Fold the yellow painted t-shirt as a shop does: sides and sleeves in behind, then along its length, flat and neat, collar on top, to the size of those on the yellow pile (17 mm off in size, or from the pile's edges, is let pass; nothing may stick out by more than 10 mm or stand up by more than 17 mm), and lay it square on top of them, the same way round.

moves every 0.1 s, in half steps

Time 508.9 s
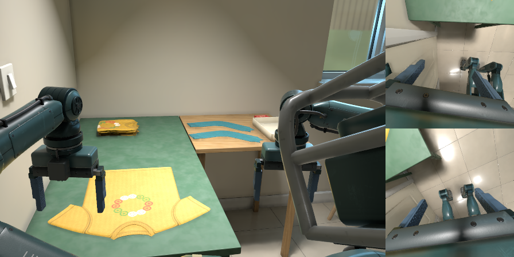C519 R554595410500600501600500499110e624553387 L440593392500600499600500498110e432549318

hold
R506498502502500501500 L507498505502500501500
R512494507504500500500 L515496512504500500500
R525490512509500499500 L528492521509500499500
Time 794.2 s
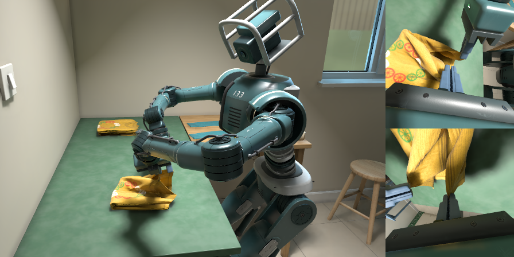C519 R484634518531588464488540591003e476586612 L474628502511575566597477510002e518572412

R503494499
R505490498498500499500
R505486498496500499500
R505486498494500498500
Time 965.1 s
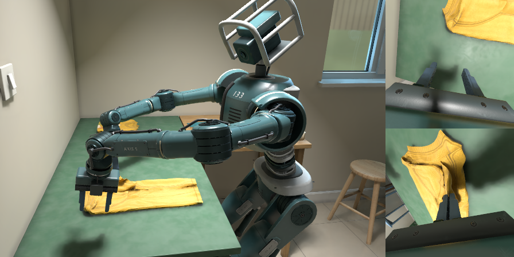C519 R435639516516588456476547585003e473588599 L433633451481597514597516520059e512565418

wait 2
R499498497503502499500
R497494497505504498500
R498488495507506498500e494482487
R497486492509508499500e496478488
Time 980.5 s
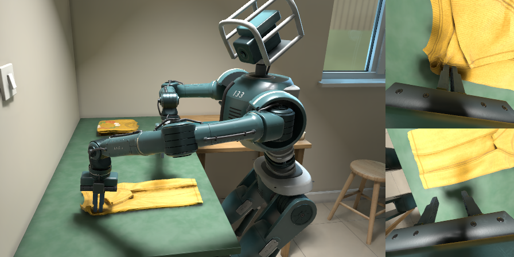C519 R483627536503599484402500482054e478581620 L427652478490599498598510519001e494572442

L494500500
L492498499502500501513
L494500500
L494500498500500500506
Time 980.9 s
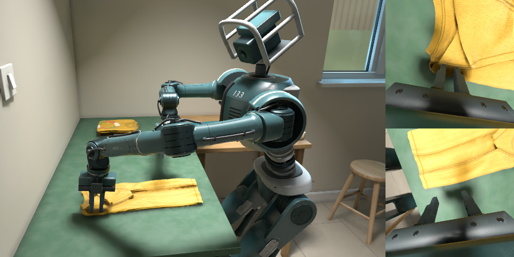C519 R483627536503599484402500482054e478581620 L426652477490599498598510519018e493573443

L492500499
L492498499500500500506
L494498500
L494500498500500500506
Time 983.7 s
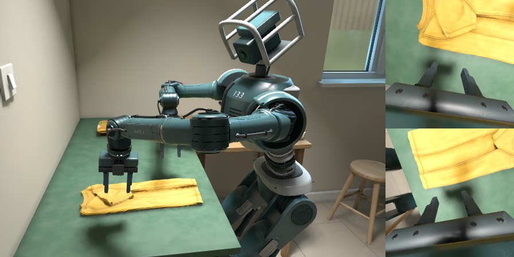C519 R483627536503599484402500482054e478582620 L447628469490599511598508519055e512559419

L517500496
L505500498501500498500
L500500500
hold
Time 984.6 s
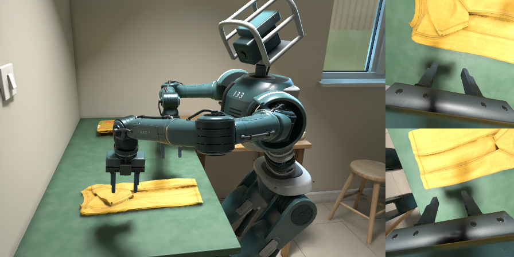C519 R484627536503599484402500482054e478582620 L452628470491599512598506519055e514559417

R517504496 L541502522500500496500e505490498
R517506494502500501500 L546502524500500496500
R517506494 L548502525
R519508495 L550504526499500497500
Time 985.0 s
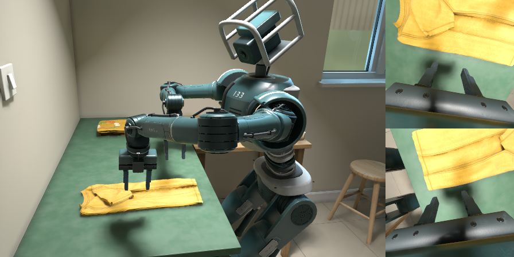C519 R488628535503599484402500482054e477583618 L461629475494599511598504519055e515558416

R519508495 L550504526498500495500
R517508494501500503500 L548504525498502495497
R515510495 L546506524497502497500
R515510495502500501500 L547506522497500497500e499492502
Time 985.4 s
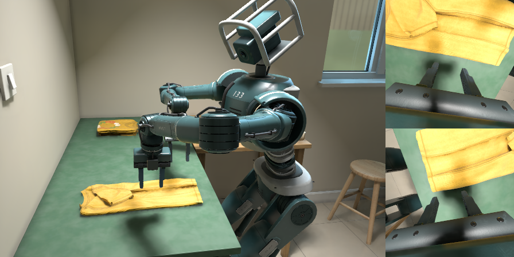C519 R492630534502599485402499482054e476584615 L472630481496599509598502519052e516558416

R515510495 L547506522e499490504
R515510495502500501500 L545506522499500497500
R515510495 L547508522497500497500
R513510494 L545510522497500497500
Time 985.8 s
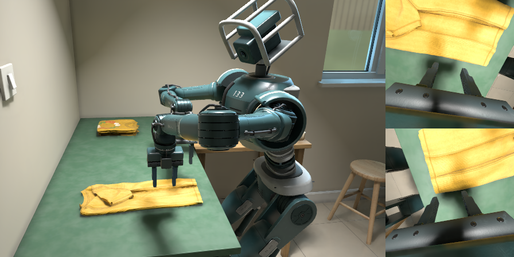C519 R495632532501599486402499482054e476585613 L482631486498600508598501519052e515556416

R512512496502500501500 L545508522
R512512496 L546508520496500499500
R512512496501500503500 L544510519
R512514496 L544512519496500499500
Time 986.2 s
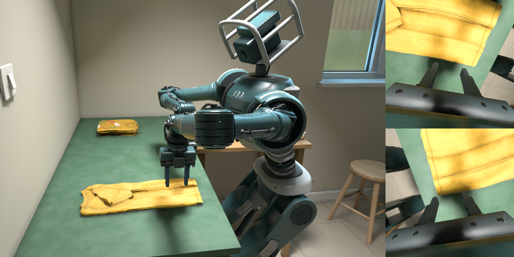C519 R498635532501599487402498482054e475587610 L492633490499600505598500519052e513556418

R510516495502500501500 L544516519e485496516
R510516495502500501500 L545520517496500499500e481500516
R510516495502500501500 L543526516496500499500e477508521
R510516495 L541528516496500499500
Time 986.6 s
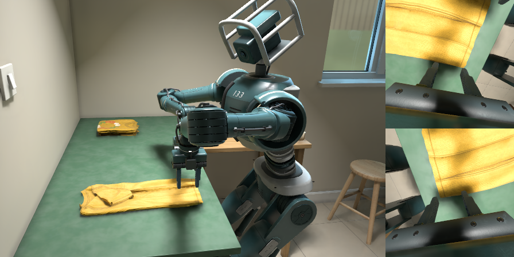C519 R500638531500599488402498482054e475588608 L501637494499600503598500519052e509557422

R508516497502500501500 L535528514496500499500
R505514498 L530524511
R503510499 L522518509498500499500
R503506499 L515512506
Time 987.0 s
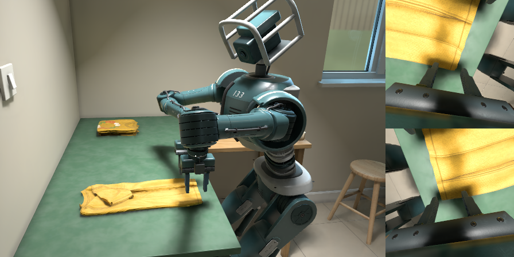C519 R501641530499599489402497482054e475590606 L508642497500600501598500519052e505560426

L507506503
hold
R500500500501500503500
hold
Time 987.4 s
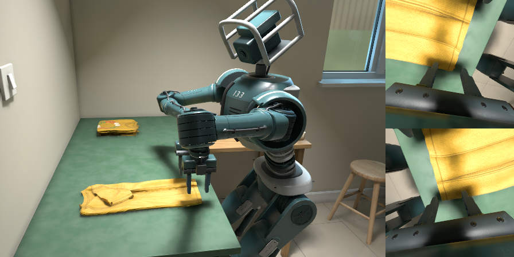C519 R501642530499599489402497482054e475590606 L509643497500600500598500519052e504561427

R500500500500500500500
L500500500
R503504499 L501504503
R505508498502500501500 L502508505499500502500
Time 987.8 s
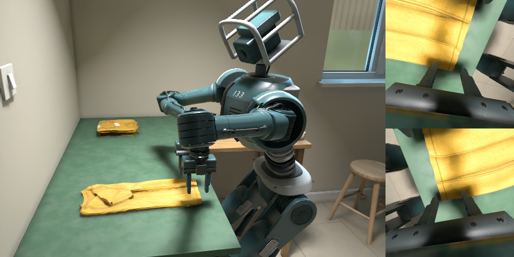C519 R501642530499599489402497482054e475591606 L509643497500600500598500519052e504561427

R508510497504500501500 L502510505498500506500
R510512497503500503500 L502512505
R510514497503500503500 L502514507499500504500
R507516498 L502516507499500504500
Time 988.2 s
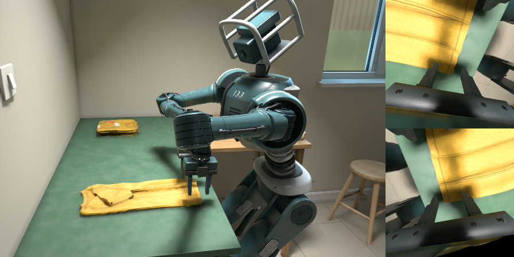C519 R503645529497600492402495482054e475592603 L509646498497600499598503519052e501563430

R504518500502500501500 L502518505
R504518500 L501518503501500503500
R504518500 L501518503
R503518499 L502518501
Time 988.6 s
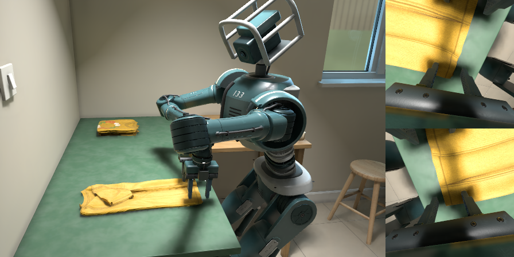C519 R504649529497600493402495482054e475594602 L510650499495600499598505519052e500566431

R500516500 L500516500
R500512500 L500512500
L500506500
L500502500
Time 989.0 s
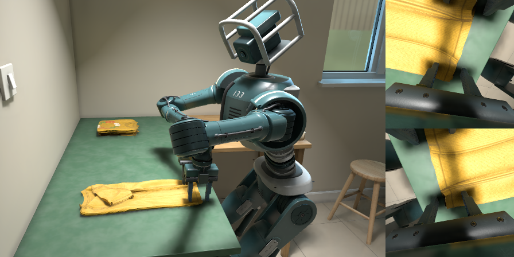C519 R504651529497600492402495482054e476596602 L510652499495600499598505519052e500568432

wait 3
R500504500 L500504500
hold
R500504500 L500504500
hold
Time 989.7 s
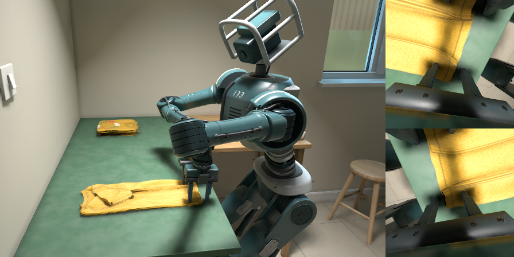C519 R504651529496600492402495482054e476596602 L510653499495600499598505519052e500568432

hold
hold
R500502500500500500495 L500502500500500500497
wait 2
L500502500
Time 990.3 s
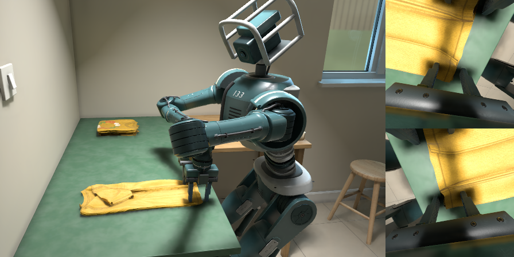C519 R504651529496600492402494482049e476596602 L509653499494600499598506519049e500568432

R500502500501500498496 L500502500499500497496
hold
L500502500
hold
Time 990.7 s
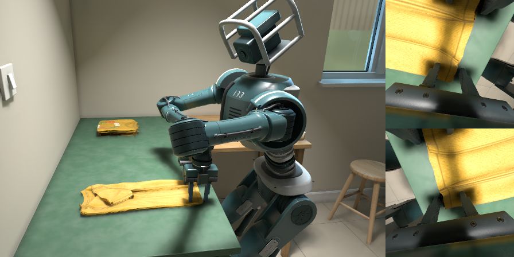C519 R504651529496600493402495482045e476596602 L509653499495600498598505519045e499568432

R500502500500500500497 L498502499501500498497
hold
R500502500501500498494 L498502499500500500496
R498502499
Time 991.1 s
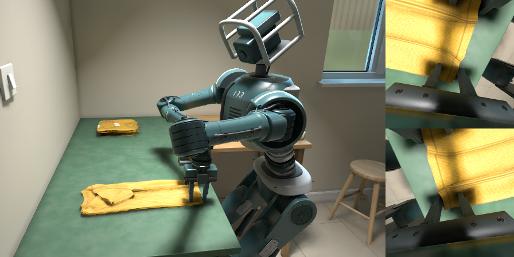C519 R504651529496600493402495482036e476596602 L509653499495600499598505519038e500568432

hold
hold
R500504500500500500497 L500504500501500498495
hold
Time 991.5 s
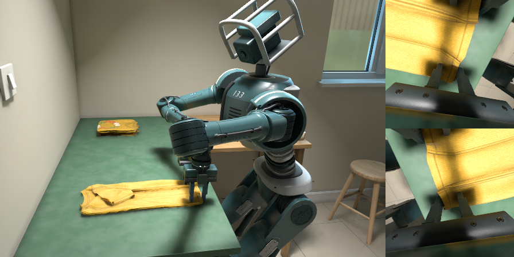C519 R504651529496600493402495482033e476596602 L509653499495600499598505519033e500568432

R500502500 L500502500
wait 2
R500502500501500498497 L500504500500500500497
hold
R498504499 L500502500
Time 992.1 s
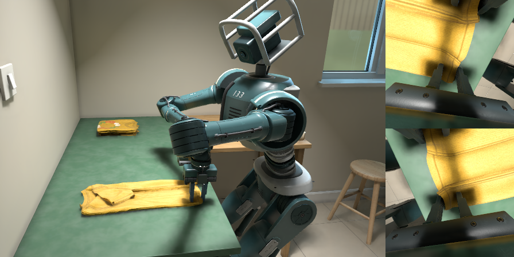C519 R503651529496600493402495482031e476596602 L509653499495600499598505519030e500568432

R498504499500500500496 L500502500501502498496
L498504499
L498504499500500500500
hold
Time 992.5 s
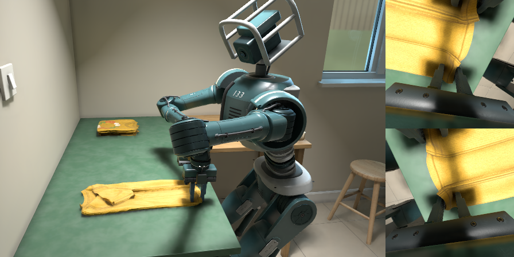C519 R503651529496600493402495482027e476596602 L508653499495600499598505518026e500568432

hold
R500502500
R500502500501500498496 L500502500501500498497
L498502499
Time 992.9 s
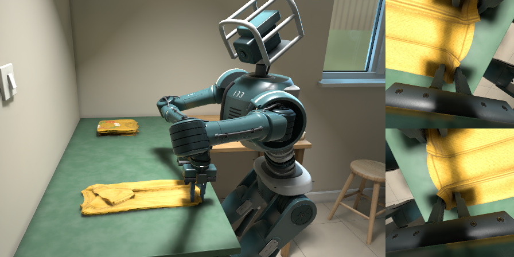C519 R503651529496600493402495482023e476596602 L508653499495600499598505519023e500568432

hold
R500504500
R500504500500500500496 L500504500500500500496
hold
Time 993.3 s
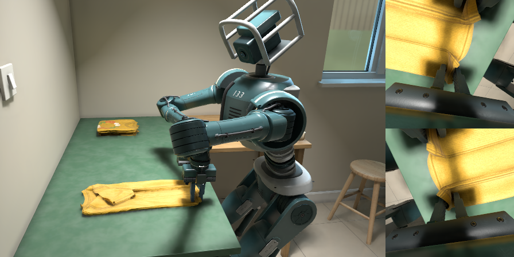C519 R503651529496600493402495482020e476595602 L508653499495600499598505519020e500568432

R500504500
R500504500501500498497 L500504500500500500496
R499502502499500497497
L501504498
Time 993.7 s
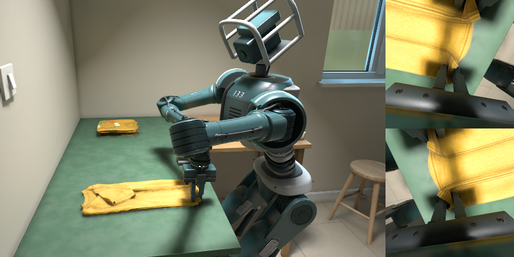C519 R502651529496600492402495482017e476595602 L508653499494600499598506519016e500568432

R500504500500500500500
hold
L500504500
R500504500501500498495 L500504500499500497497
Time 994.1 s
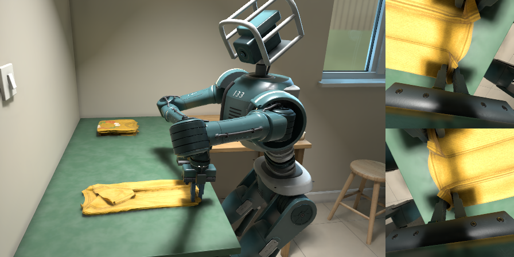C519 R502651529496600492402495482014e476595602 L508653499495600499598506519015e500568431

hold
R500504500500500500495 L500504500500500500495
R498504499 L498504499
R496504500 L499504497501500498497
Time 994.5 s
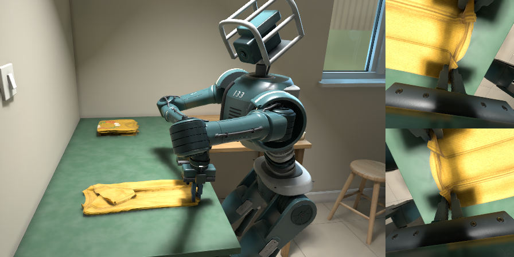C519 R502651528496600492402495482008e476595602 L507653499495600499598506519006e500568432

hold
L498504499
hold
R498504499500500500497 L498504499500500500497
R498504499500500500504 L498504499500500500504
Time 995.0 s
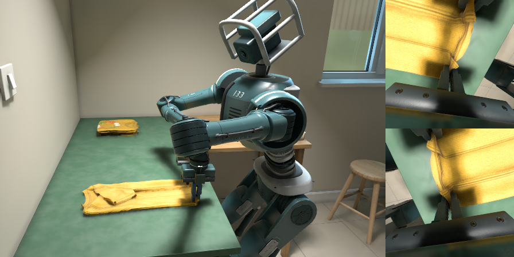C519 R502651528496600492402495482007e476595602 L507653499495600499598505519006e500567431

R497504501500500500504
R497504501500500500504
hold
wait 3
R498500499501500498500 L498500499
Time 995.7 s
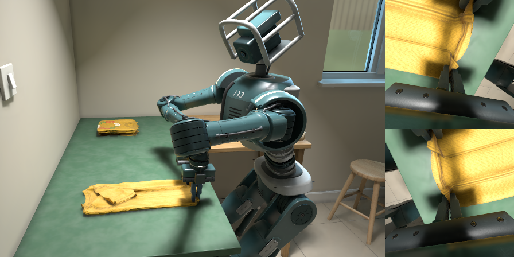C519 R502651528496600492402495482006e476595603 L507653499495600499598505519006e500567431

R498498499 L498496499501502498500
R496492500501500498500 L498492499
R496488500501500496500 L498488499500500496500
R496484499501500496500 L498484499
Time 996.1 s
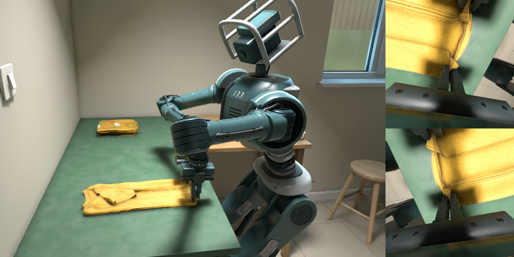C519 R501649528498600493402497482005e475594603 L507651499497600499598503518006e501566431

R494482498501500496500 L496482500501500496500e505480493
R493478497501500496500 L494478498502500494500
R490474498500500496504 L493474497
R488470498500500496500 L488470498500500496500
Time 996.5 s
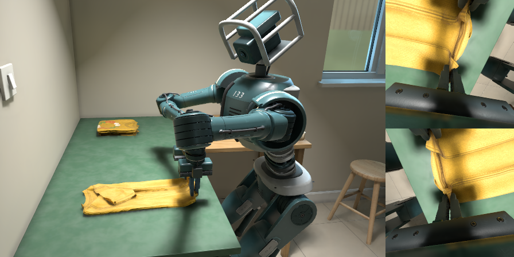C519 R500645528501600493402500482005e475592603 L505646498500600500598500518006e502562429

R484468498501500496500e493474502 L485468499500500496500
R480466497501500496500 L480466497501500496500
R476464495501500496500 L478466496501500496500
R474468494 L476468495
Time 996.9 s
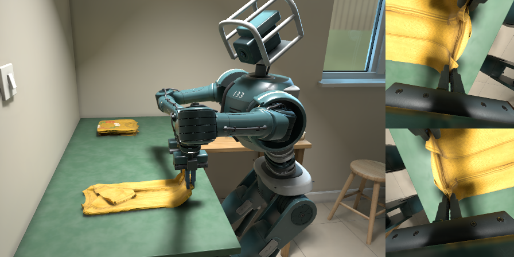C519 R496637527504600494402503482005e473587603 L501639498503600501598497519006e504558427

R472470494501500498500 L474470494
R472474494 L472472494
R472476496 L471476493
R470480495498500499500 L471480493501500498500
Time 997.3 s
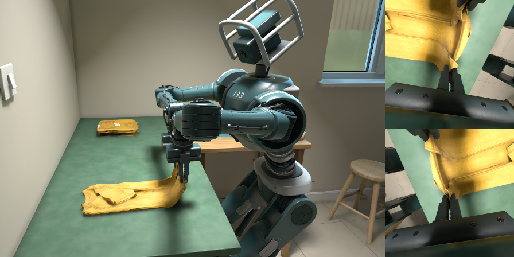C519 R490631526505600495402504482005e473583603 L495633496503600500598497519006e506555426

R466480493 L471480493
R467482492 L466480493502500501500e506490496
R465482491 L464482493e506488496
R464484493 L465484491502500501500e506494496
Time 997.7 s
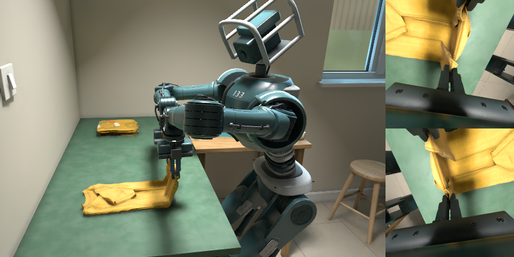C519 R483627524505600494402504482005e472581602 L488628495504600502598496519006e508553425

R462488492498500499500 L465488491502500501500e504498495
R462490492 L464490493504500501500
R462492492 L464492493
R462496492499500502500 L464496493502500501500
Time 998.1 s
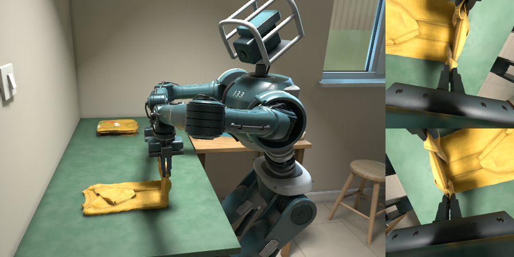C519 R474625523506600493402504482005e472579602 L481626493503600504598496518006e508553424

R462498492 L462498492502500501500
R462498492497500501500 L462498492504500501500
R462498492 L462498492503500503500
R460500491499500502500 L462500492503500503500
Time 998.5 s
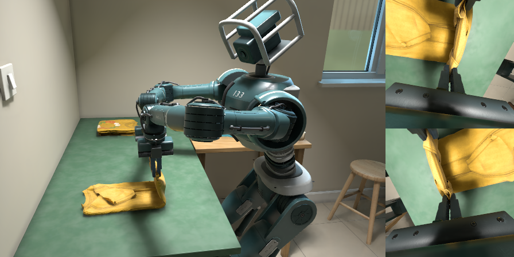C519 R466624521505600492402503481005e472579600 L473626491502600506598497518006e508555424

R460500491499500504500 L462500492503500503500
R460500493 L462500492503500503500e496500505
R460500493499500504500 L462498492503500503500
R462500492 L460498491
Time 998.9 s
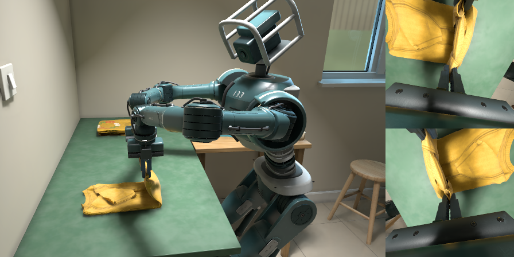C519 R458624519503600491402501481005e471579597 L464625489500600508598499518006e507555425

R462500492497502501500 L463502490501500503500
R462504492497502501500 L462504492502500505500
R462506492499500504500 L462504492
R464510493 L464508493501500503500
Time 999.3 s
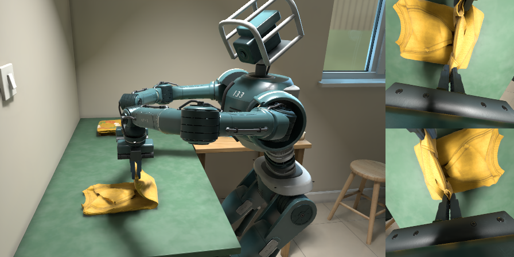C519 R449624517502599490402500482005e471579595 L456626487498600509598501518006e505557426

R462512492499500502500 L464512493501500503500
R464516493499500502500 L464514493
R464518493 L465516491503500503500e489510511
R466520493497500503500e499500485 L467518492e491508512
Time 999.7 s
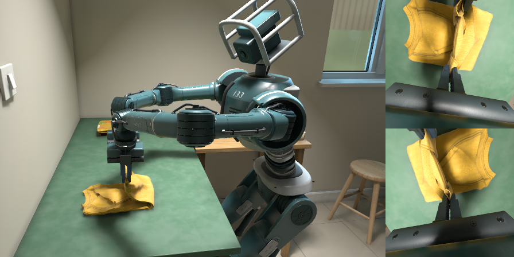C519 R442627515501599489402499482005e471580591 L449629486496599510598502518006e503560428

R466518493 L466518493501498503500
R466518493 L466518493501498503500
R471520493499500504500 L469520492500500504500
R472520494 L472520494500500504500
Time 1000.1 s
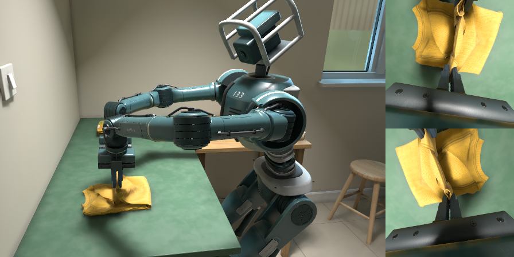C519 R434632514499599487402497482005e471580587 L441633484494599511598504519006e501562431

R475520497499500504500 L476518495501500503500
R480520497 L479518494501500503500
R482518497499500502500 L481518495501500503500
R486514497499500502500 L484516496501500503500
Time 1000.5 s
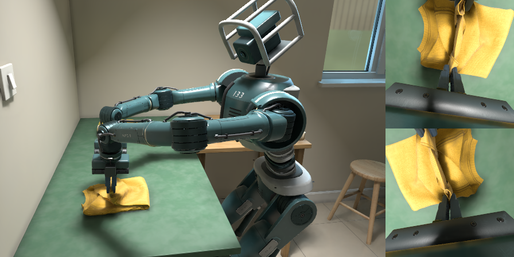C519 R430636513497599487402495482005e471582584 L437637483492599512598505519006e499565432

R488512498497500501500 L488514498501500503500
R490510498 L490510498
R492508499499500502500 L494506500499500502500
hold
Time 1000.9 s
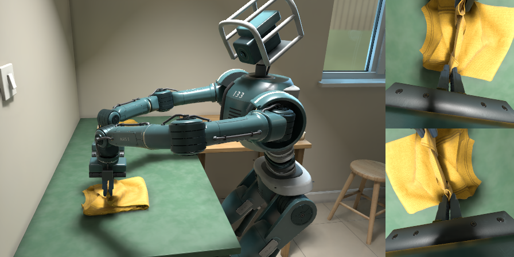C519 R427638512496599485402494482005e471583583 L435640483491599512598507519006e499567433

L500502500
hold
R500500500
hold
R496502499 L496502499
R494506498499500502500 L493504497501500503500
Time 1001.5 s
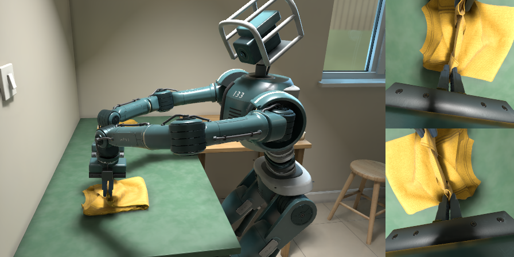C519 R427638512496599486402493482005e471583583 L434640482491599512598507519006e499567433

R490510498500502504500 L490508498500500504500
R487512499500502506500 L488512498500500504500
R488514498500500506500 L486514497500500504500
R488514498502500507500 L486514497500500506500
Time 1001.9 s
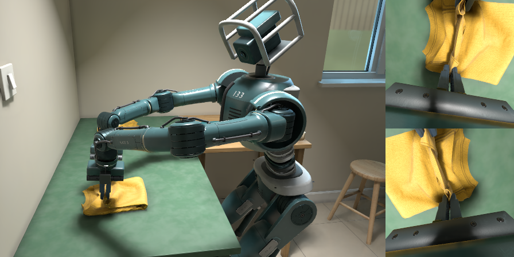C519 R425641512492599485402490483005e472585582 L432642482488598513598510519006e498569434

R490514498502500507500 L486512497500498506500
R490514498500500506500 L488514498500498506500
R490514498500500506500 L488514498502500507500e499500502
R490514498502500507500 L490514498501500509500e501502496
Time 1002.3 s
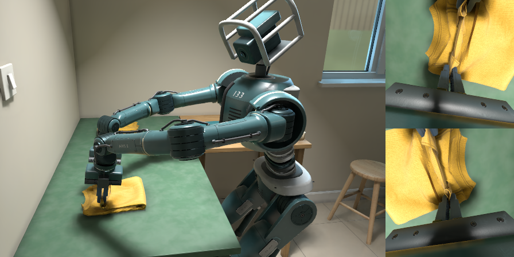C519 R423644511488598486403485483005e472586581 L429646481483598513597514520006e498570434

R492514499502500507500 L491512496501500509500e501504498
R492514499500500506500 L493514497500500506500
R494514500500502506500 L493512497500500506500
R494512500500502504510 L494510500500500504510
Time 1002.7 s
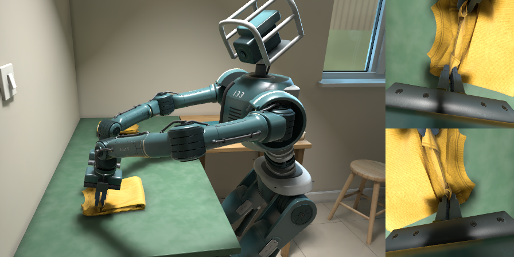C519 R421647511483598486403481483005e472587581 L427648481478597513596520519006e498571434

R494506500501500503505 L493504497501500503505
R492502499500500500514 L490500498500500500514
R490498498 L490498498
R490496498500500500515 L489498500500500500520
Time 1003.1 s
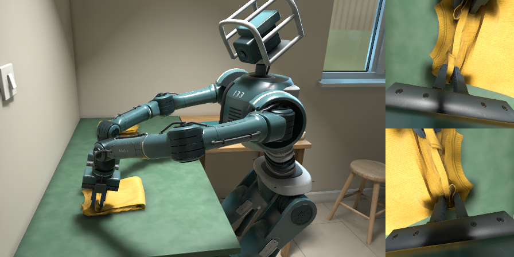C519 R419647511482597486403480483021e472587580 L425649480477596513596520519020e498572434

R491496496 L490498498
R491498496500500500512 L490498498500500500513
R490498498 L490496498
R490498498500500500512 L490498498500500500512
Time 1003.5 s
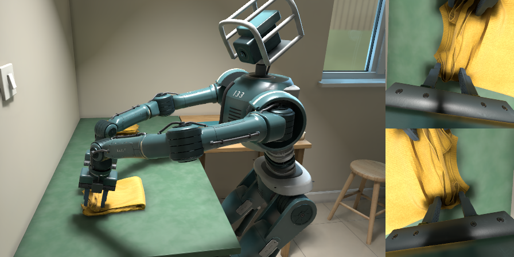C519 R417647510482597487403480483042e473587577 L423648480477596513596520520042e497572436

R490498498 L490498498
R490498498 L490498498
hold
hold
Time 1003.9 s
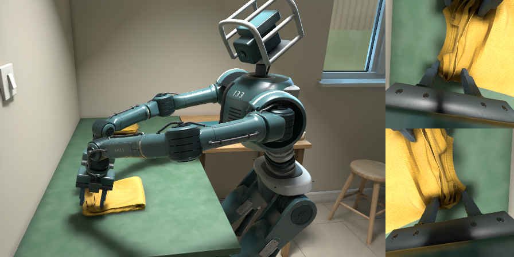C519 R415646510482597487403480483052e473586575 L421648480477596513596520520052e496573437

hold
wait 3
R500504500 L500502500
R500506500 L500506500
R500506500 L501508498
